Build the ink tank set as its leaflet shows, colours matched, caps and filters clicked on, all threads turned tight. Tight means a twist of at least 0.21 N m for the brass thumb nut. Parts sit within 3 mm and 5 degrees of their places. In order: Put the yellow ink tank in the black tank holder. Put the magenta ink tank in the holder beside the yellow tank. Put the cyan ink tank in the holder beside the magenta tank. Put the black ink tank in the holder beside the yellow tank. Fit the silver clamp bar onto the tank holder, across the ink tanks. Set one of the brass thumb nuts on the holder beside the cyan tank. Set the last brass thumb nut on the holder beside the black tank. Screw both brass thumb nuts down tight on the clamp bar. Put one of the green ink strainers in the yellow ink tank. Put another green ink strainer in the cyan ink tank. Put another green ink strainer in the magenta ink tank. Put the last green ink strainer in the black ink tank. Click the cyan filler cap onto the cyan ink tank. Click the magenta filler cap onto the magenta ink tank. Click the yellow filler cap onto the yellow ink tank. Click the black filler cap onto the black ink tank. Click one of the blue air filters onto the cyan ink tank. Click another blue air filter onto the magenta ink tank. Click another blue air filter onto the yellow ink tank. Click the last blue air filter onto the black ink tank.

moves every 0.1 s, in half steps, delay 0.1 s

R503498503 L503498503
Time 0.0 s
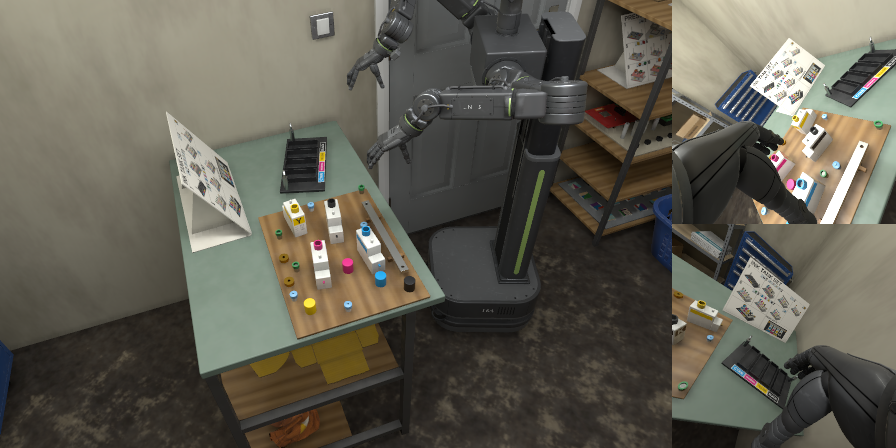C543 R511698615500600500400500506081t513490603i518589604m503590605r489590602l476588586e558632683 L523707528500600500600500494081t513510603i518411604m503410605r489410602l476412586e616653501

hold
Li501500500r500509501l500502501
Lm501500500r500536496l502520506
Li502500500m502500500r502554473l505545497
Lr502544457l506551473
Lr502520462l503532461
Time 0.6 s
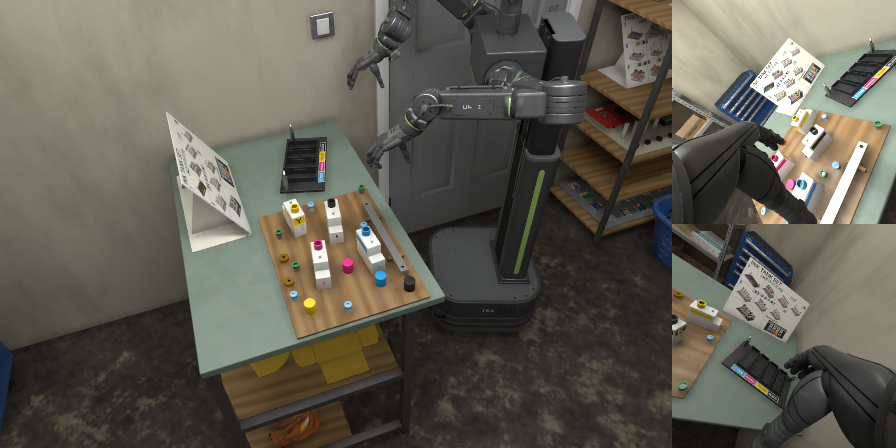C543 R511698615500600500400500506081t513490603i518589604m503590605r489590602l476588586e558632683 L523707528500600500600500494081t513510603i519411604m504410605r489447596l478435591e616653501

Ll502510471
Ll500500486
Lr500499496
Ll500499498
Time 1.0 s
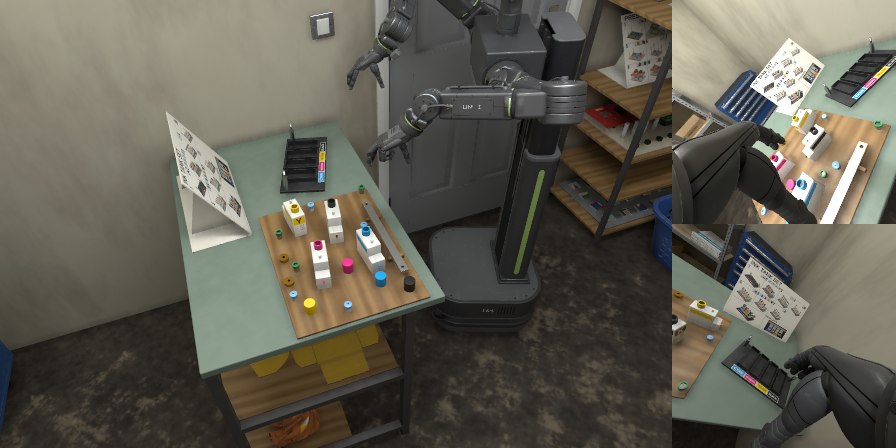C543 R511698615500600500400500506081t513490603i518589604m503590605r489590602l476588586e558632683 L523707528500600500600500494081t513511603i520411604m505410605r491467559l482468553e616653501

Ri501500500r500491501l500498501 Ll500500499
Rm501500500r500464495l502480506
Ri502500500m502500500r502446473l505455497
Rr502457456l506449473
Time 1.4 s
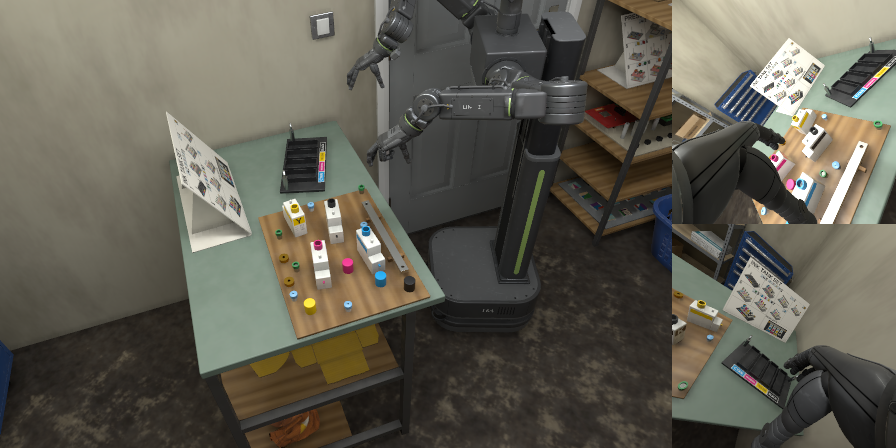C543 R511698615500600500400500506081t513490603i518589604m504590605r489576603l477582589e558632683 L523707528500600500600500494081t513511603i520411604m505410605r491466556l482467551e616653501

Rl503468461
Rl502490471
Rl500500486
Rr500500496
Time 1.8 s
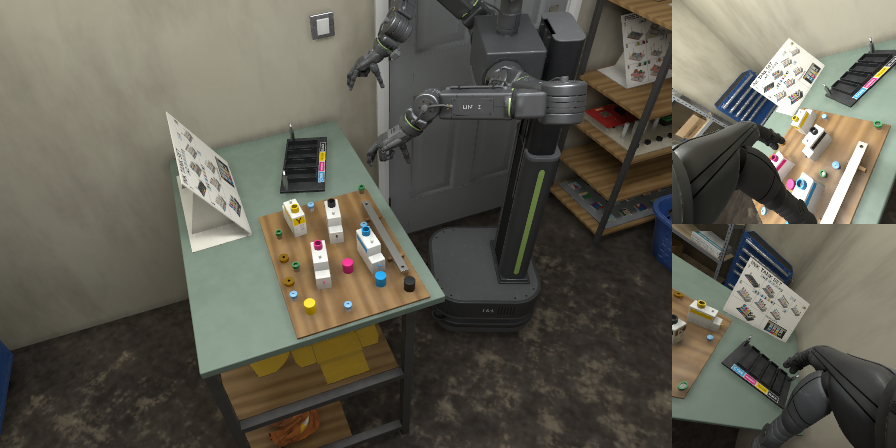C543 R511698615500600500400500506081t513489603i520589604m505590605r491533560l482532555e558632683 L523707528500600500600500494081t513511603i520411604m505410605r491466556l482467550e616653501

Rr500501497l500501498 B503502503
Rr500501497l500500499 B510508512
R500500500 B521517523
B531527535
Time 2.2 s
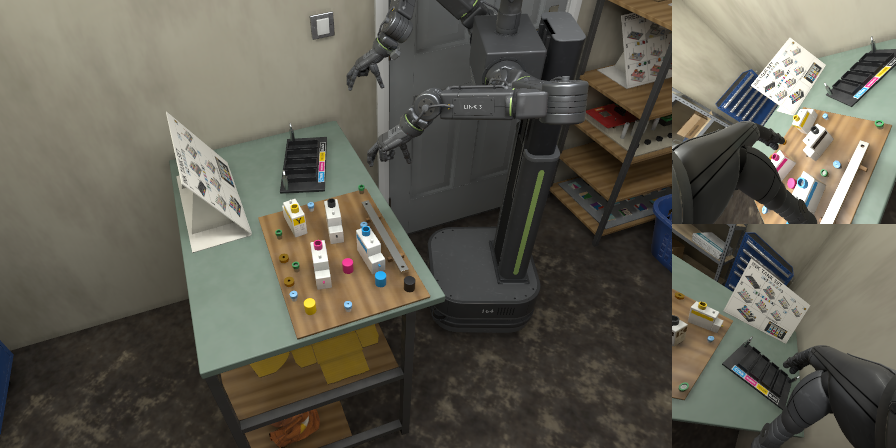C543 R510698613500600500400500505081t513489603i520589604m505590605r491534556l482533551e556632681 L523706526500600500600500495081t513511603i520411604m505410605r491466556l482467550e616653499

B539534544
B545540552
B549543556
B550544558
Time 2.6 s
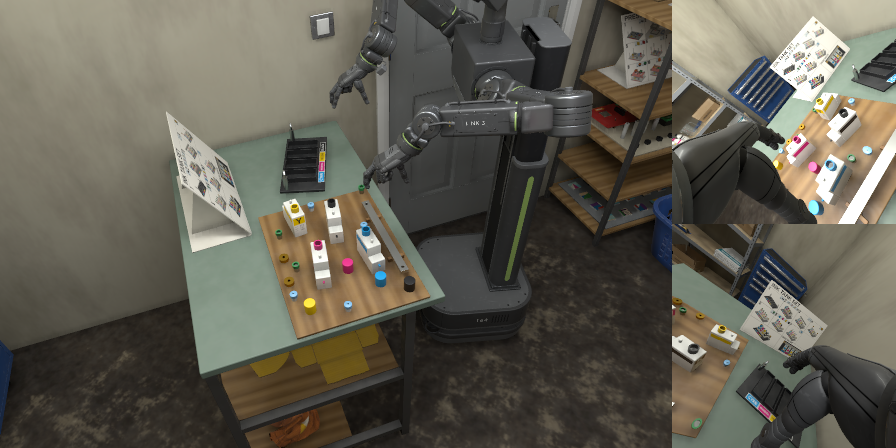C543 R496698586500600500400500493081t513489603i520589604m505590605r491534556l482533550e534633660 L519707501500600500600500507081t513511603i520411604m505410605r491466556l482467550e615653486

B548543557
B545541553
B540536547
B533529538
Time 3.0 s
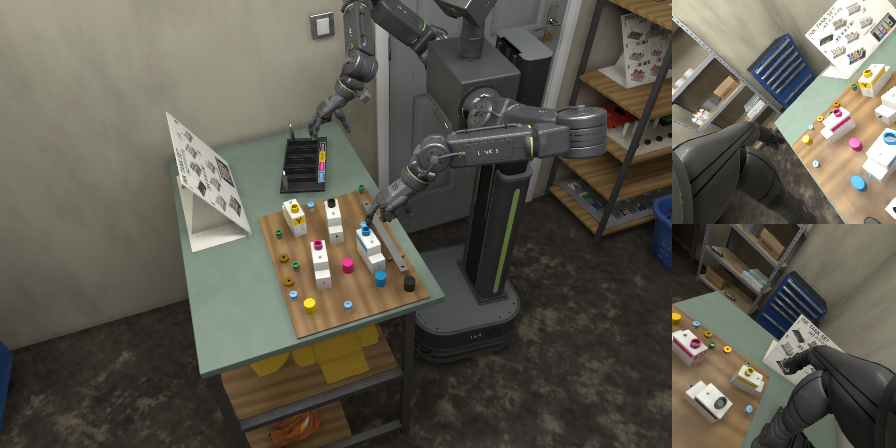C543 R483698548500600500403500477081t513489603i520589604m505590605r491534556l482533550e509632627 L519707468500600501597500523081t513511603i520411604m505410605r491466556l482467550e617653469

B524520527
B514511515
hold
hold
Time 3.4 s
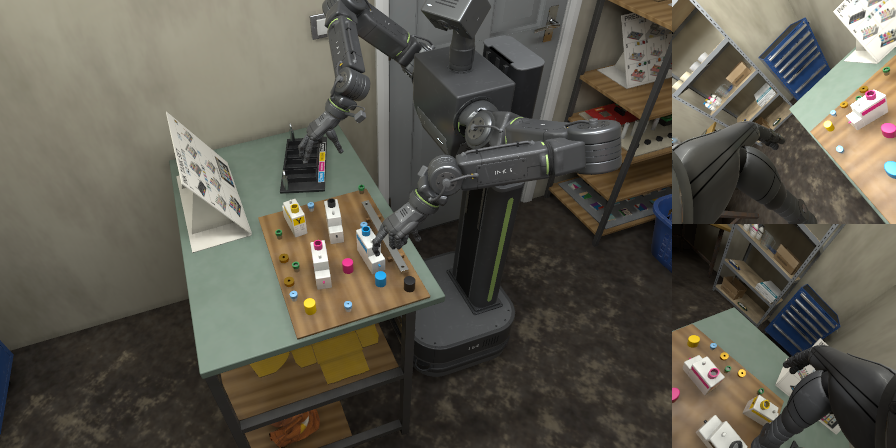C543 R478699527500600501405500469081t513489603i520589604m505590605r491534556l482533550e498632609 L522707450500600501595500531081t513511603i520411604m505410605r491466556l482467550e619653460

hold
hold
hold
hold
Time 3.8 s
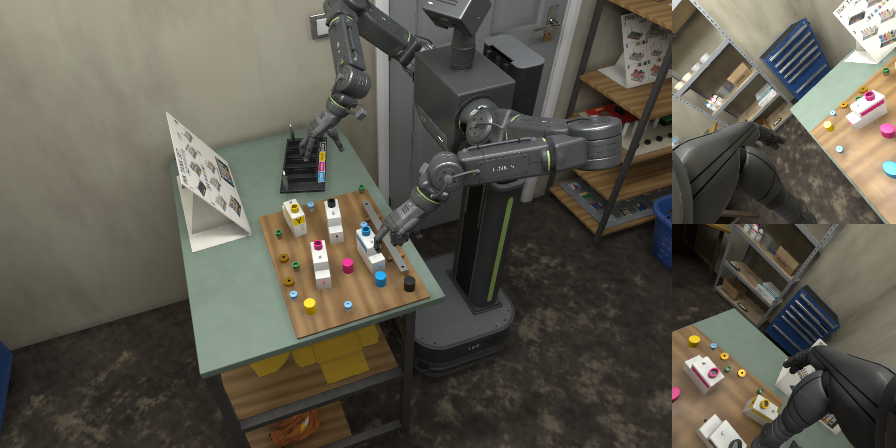C543 R479698528500600500405500469081t513489603i520589604m505590605r491534556l482533550e498632608 L522706451500600500595500531081t513511603i520411604m505410605r491466556l482467550e619653460

hold
hold
R486524514500498500500t500503501i500495501m500497500 L495512488500488500500t500497501i500505501m500503500
R468552521500496500500t500508501i500492501m500492500 L487532469500476500500t500492501i500511501m500508500
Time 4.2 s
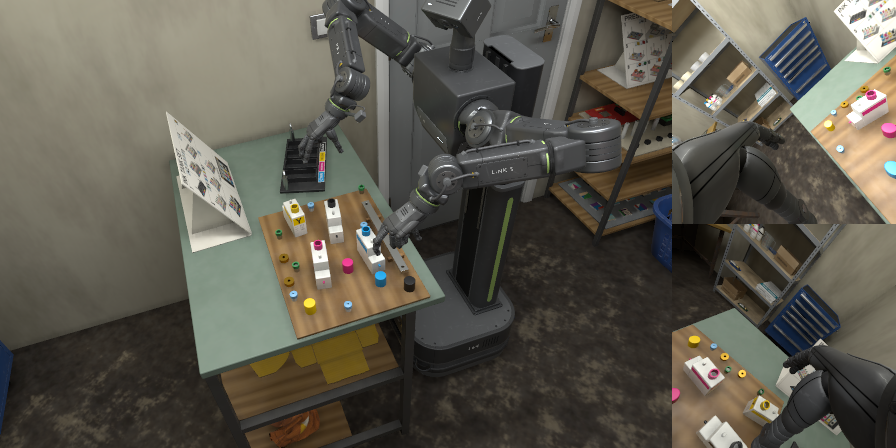C543 R479698528500600500405500469081t513489603i520589604m505590605r491534556l482533550e498632608 L522707451500600500595500531081t513511603i520411604m505410605r491466556l482467550e619653460

R446586532500494500500t500511501m500489500e453552521 L479552447500464500500t500488501i500514501m500512500
R432606541500494500500t500506500i500495500m500495500e439572530 L473564436498456501500t500488500i500512500m500512500
R426618546500494500500t500504500i500496500m500495500e439580533 L472570429498450501500t500489500i500511500m500512500
R426622549498492501500t500509501i500494501m500495500r500500499l501500499e445580530 L471572428498446501500t500488500i500509500m500512500
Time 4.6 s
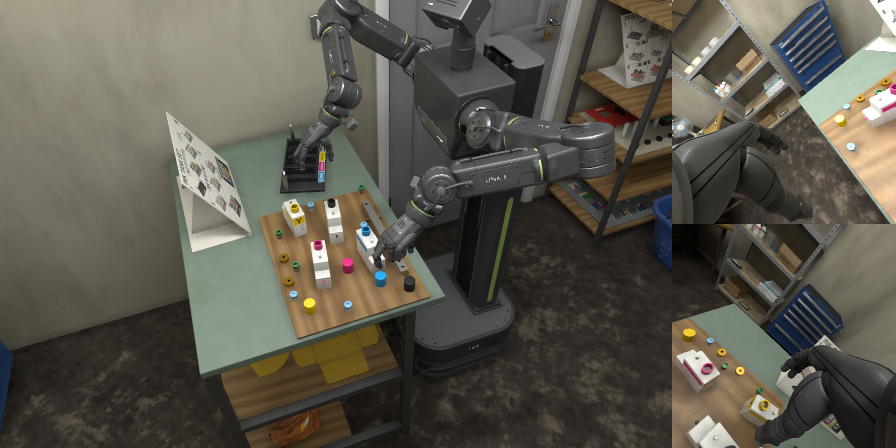C543 R472708531500600500406500467068t513499605i520580605m505580605r491534556l482532550e492638611 L519713444500600501589499545063t513499605i520426606m505422605r491466556l482467550e614655457

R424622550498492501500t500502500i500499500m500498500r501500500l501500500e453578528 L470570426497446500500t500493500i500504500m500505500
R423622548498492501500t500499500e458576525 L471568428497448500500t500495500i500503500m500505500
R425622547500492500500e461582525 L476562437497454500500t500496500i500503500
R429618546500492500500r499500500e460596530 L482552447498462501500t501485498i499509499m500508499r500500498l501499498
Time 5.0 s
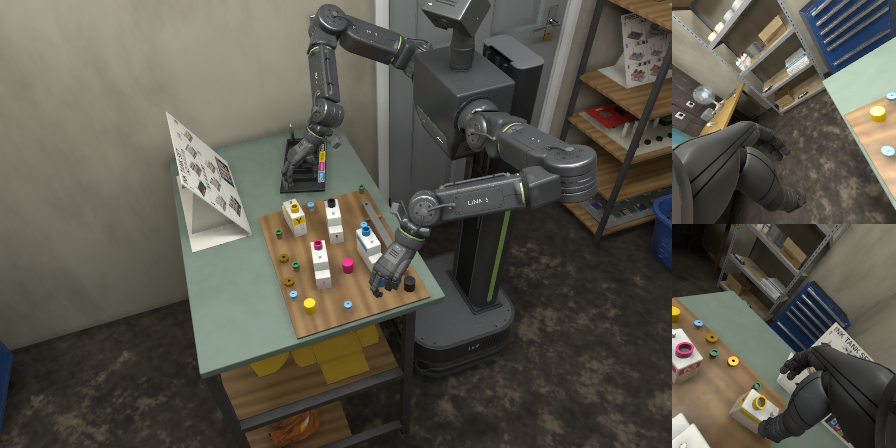C543 R460727538500600500407500463062t513503605i520577606m505577605r492534555l482532550e484650616 L514724433501600501574499567044t513489605i520433606m505432605r491466556l482467550e606665450

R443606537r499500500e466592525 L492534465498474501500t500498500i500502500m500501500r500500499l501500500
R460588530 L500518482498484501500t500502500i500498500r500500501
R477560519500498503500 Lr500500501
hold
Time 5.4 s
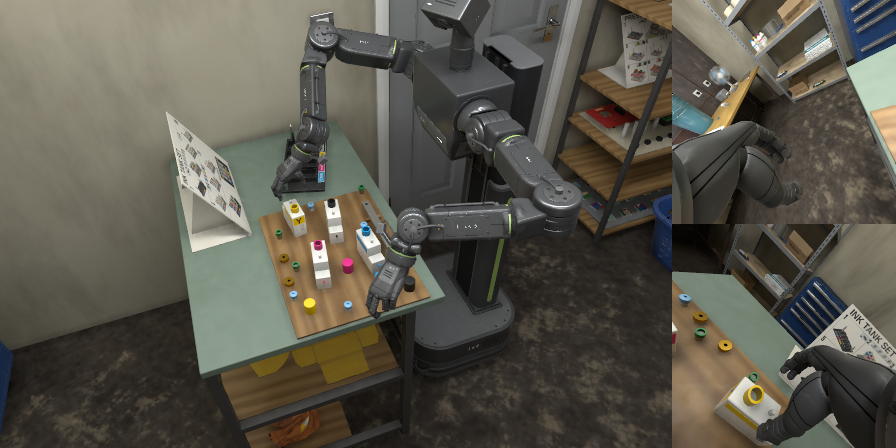C543 R450744543501600500408501460064t513501605i520578605m505578605r491534555l482532550e479664620 L511731426500600501562499578034t513483604i519437605m505436605r492466555l482467550e603684447

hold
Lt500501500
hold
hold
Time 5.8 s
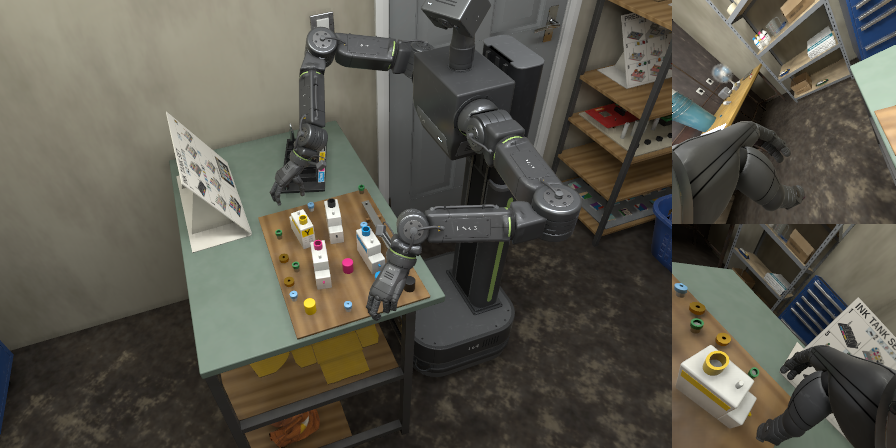C543 R449748544500600500409500459064t513501605i520578605m505578605r491534555l482532550e478667620 L512731426500600500561500579039t513486604i520435605m505435605r492466556l482467550e603685447

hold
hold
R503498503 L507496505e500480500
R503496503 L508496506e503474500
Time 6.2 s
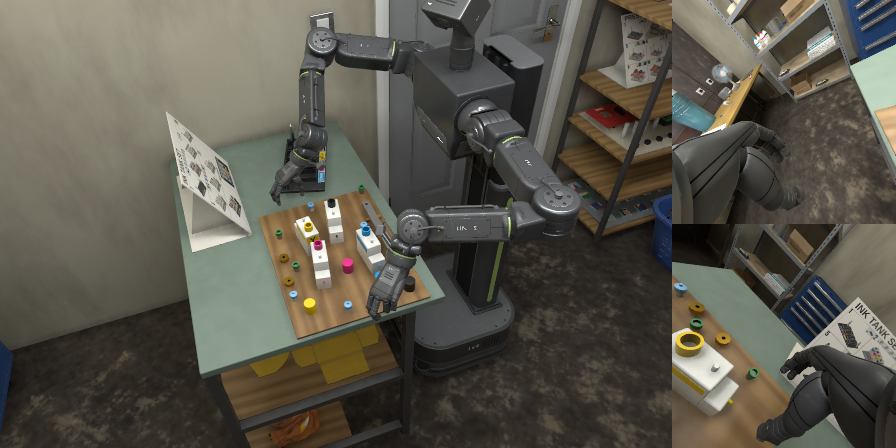C543 R449748544500600500409500459064t513501605i520578605m505578605r491534555l482532550e478667620 L512731426500600500561500579039t513486604i520435605m505435605r492466556l482467550e603685447

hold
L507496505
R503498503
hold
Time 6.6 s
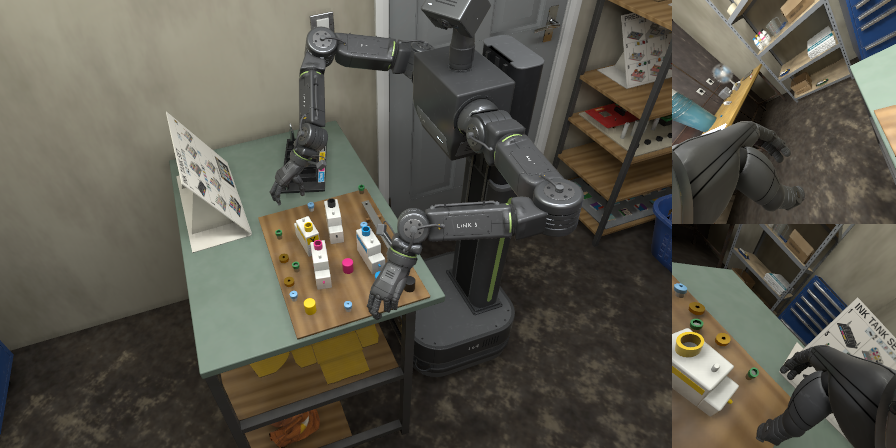C543 R449748545500600500409500459064t513501605i520578605m505578605r491534555l482532550e478667620 L512731426500600500561500579039t513486604i520435605m505435605r492466556l482467550e603681447

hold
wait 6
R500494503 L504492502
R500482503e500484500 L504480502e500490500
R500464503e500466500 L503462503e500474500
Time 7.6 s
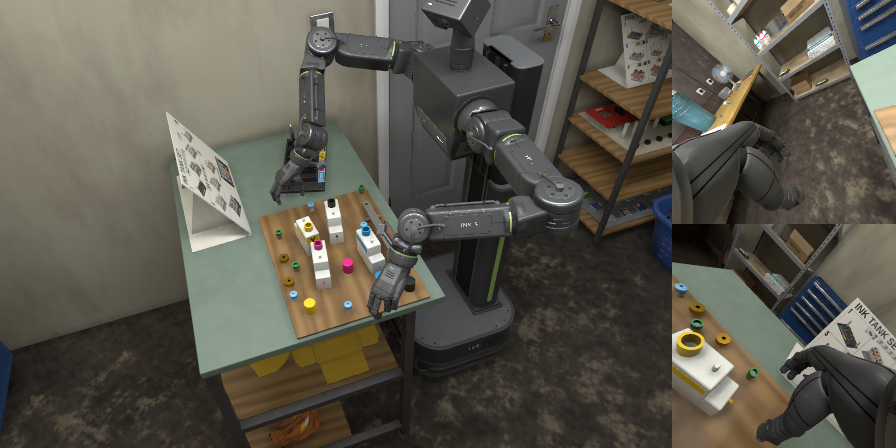C543 R449748545500600500409500459064t513501605i520578605m505578605r491534555l482532550e478667620 L512731426500600500561500579039t513486604i520435605m505435605r492466556l482467550e603681447

R503452503e499454498 L503452503e499462498
R503456503e499456498 L503454503e498464501
R503470503 Le497476500
Le502494499
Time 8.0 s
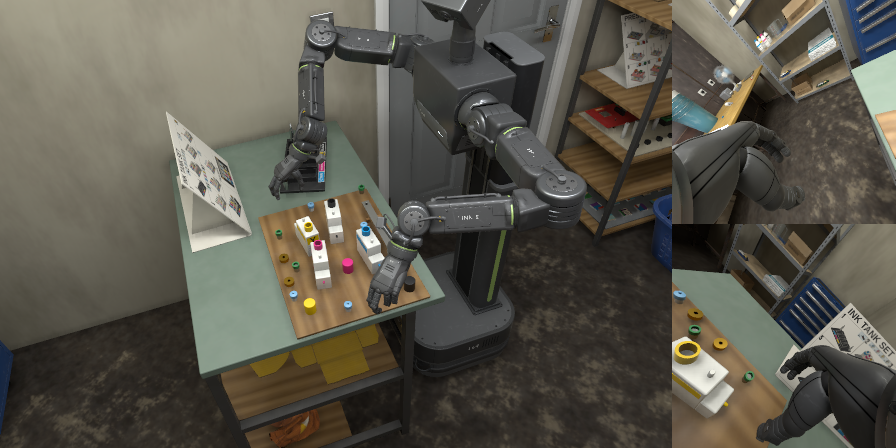C543 R449742545500600500409500459064t513501605i520578605m505578605r491534555l482532550e478661621 L512725426500600500561500579039t513486604i520435605m505435605r492466556l482467550e603675447

hold
hold
hold
hold
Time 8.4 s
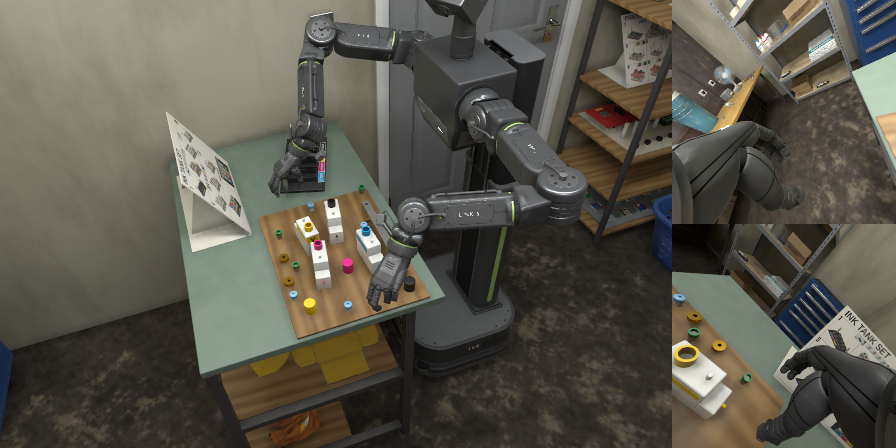C543 R449741545500600500409500459064t513501605i520578605m505578605r491534555l482532550e478659620 L512723426500600500561500579039t513486604i520435605m505435605r492466556l482467550e603674447

hold
R513502481
R525508461499500498500
R539514434
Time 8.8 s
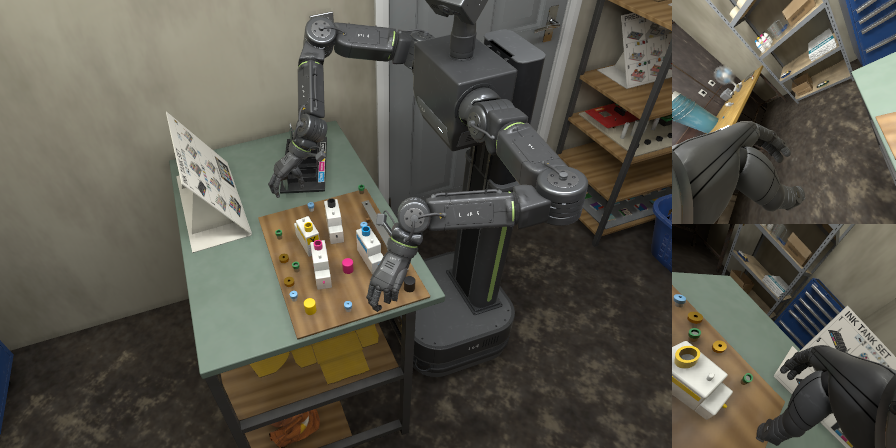C543 R450741544500600500409500459064t513501605i520578605m505578605r491534555l482532550e478659620 L512723426500600500561500579039t513486604i520435605m505435605r492466556l482467550e603674447

R549518418 L504498502
R552518410e503550425
R552520412e503564432
R542526431e503564448
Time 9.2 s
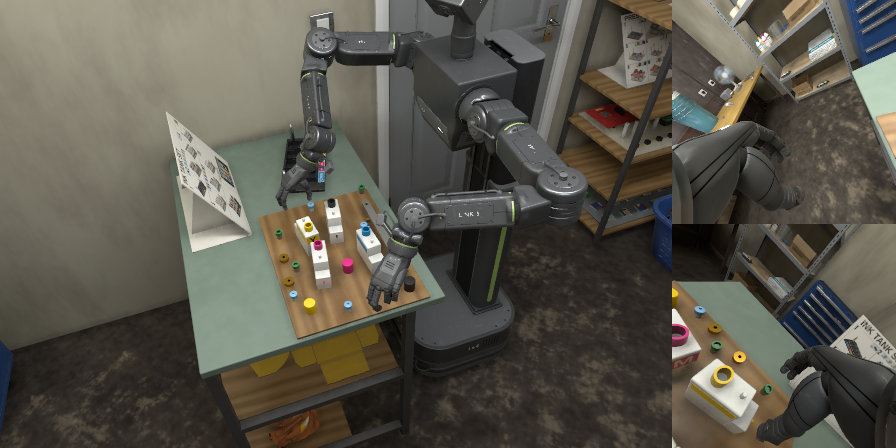C543 R456743531500600500409500459064t513501605i520578605m505578605r491534555l482532550e478663610 L512723426500600500561500579039t513486604i520435605m505435605r492466556l482467550e603674447

R531532453
R518526475
R509516490498498501500
hold
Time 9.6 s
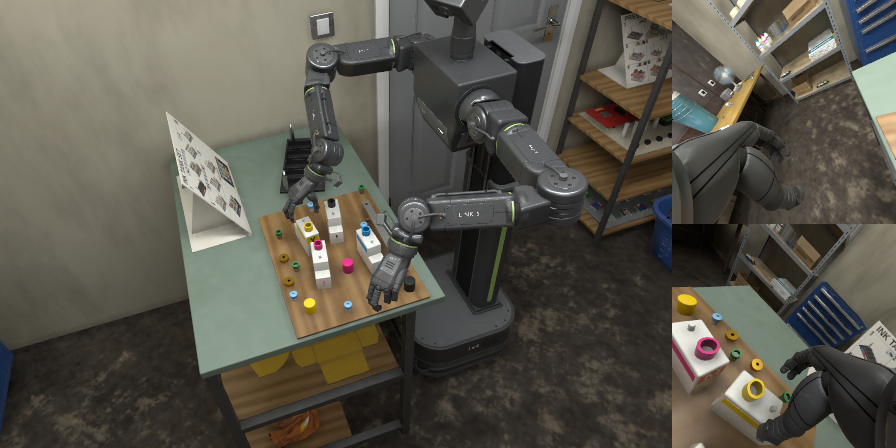C543 R461748523500600500409500459064t513501605i520578605m505578605r491534555l482532550e479671603 L512723426500600500561500579039t513486604i520435605m505435605r492466556l482467550e603674447

hold
hold
hold
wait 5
R500516503t500504500i500495500m500495500
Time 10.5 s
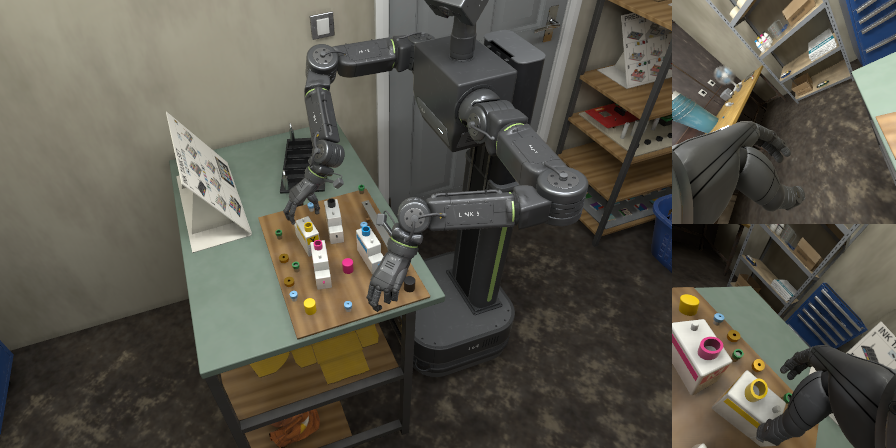C543 R461748523500600500409500459064t513501605i520578605m505578605r491534555l482532550e479672602 L512723426500600500561500579039t513486604i520435605m505435605r492466556l482467550e603674447

R501532504
R501546504i500495500m500495500e499544498 Le502506499
R501546504t500504500i500495500m500495500e500552503
R501542504i500495500m500495500e500552503
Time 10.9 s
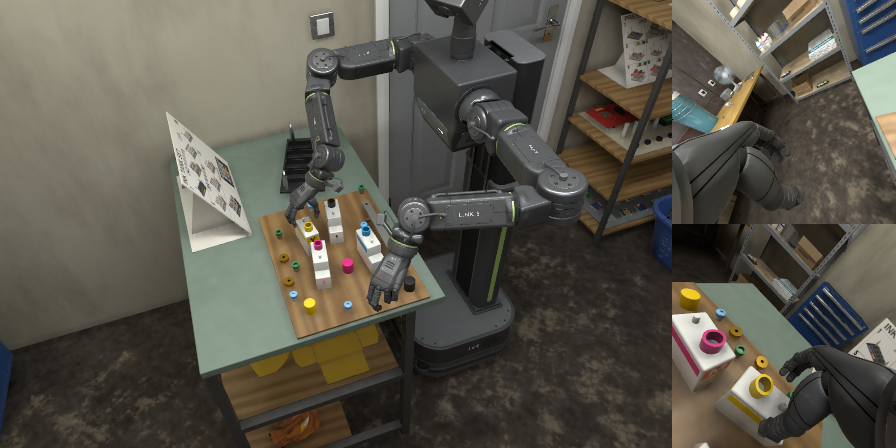C543 R461753523500600500409500459055t513505605i520573605m505572605r491534555l482532550e479675602 L512723426500600500561500579039t513486604i520435605m505435605r492466556l482467550e603674447

R501534504t500504500i500495500m500495500e501538502
R500522503t500503500i500495500m500495500
Rt500504500i500495500m500495500
R501504502t500504500i500495500m500495500
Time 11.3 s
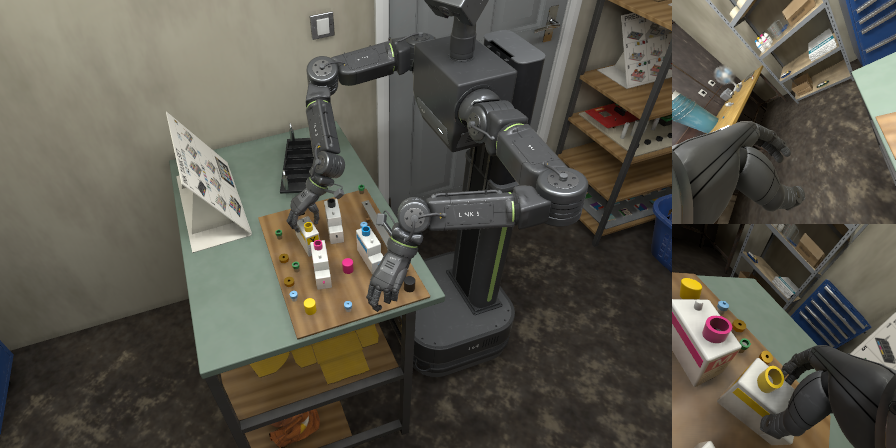C543 R461758523500600500409500459045t513509605i520566605m505566605r491534555l482532550e479681603 L512723426500600500561500579039t513486604i520435605m505435605r492466556l482467550e603674447

Rt500504500i500495500m500495500
Rt500504500i500495500m500495500
Rt500508499i500497499m500497499l500500499
Rt501522496i499491498m500491497r500500498l500500498
Rt503535489i498485496m500485494
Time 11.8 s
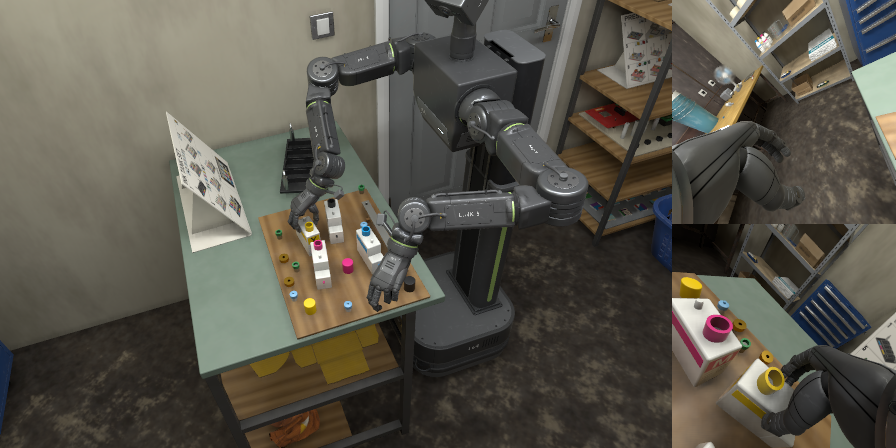C543 R461759523500600500409500459038t513512605i520562605m505562605r491534555l482533549e479682602 L512723426500600500561500579039t513486604i520435605m505435605r492466556l482467550e603674447

Rt504537487i498483495m499483493r500500497l501500498
Rt504538487i498480495m499481493l501500498
R501496504i498479494r500500498
R501478504t503537487r500500498l500500498
R501456504i499480494r500500498l500500498
